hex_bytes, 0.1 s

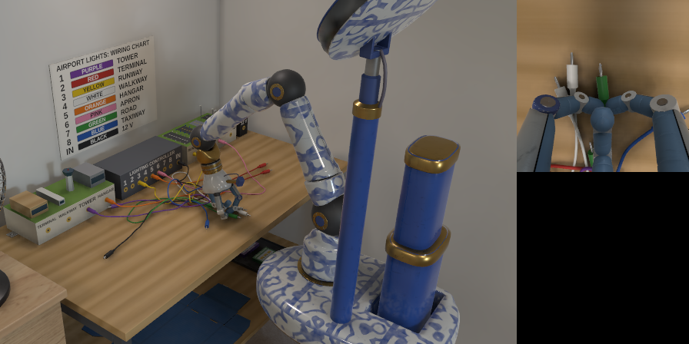R -58 960 1546, 29 95 -12, -86 20 -46, 11, tips 0 -8 131, 10 7 131, 18 -10 96. Base. Camera 960, 2 46 89, 100 -4 0

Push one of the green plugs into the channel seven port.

8367D87F6800800800F28800800800800800800800800800800800800
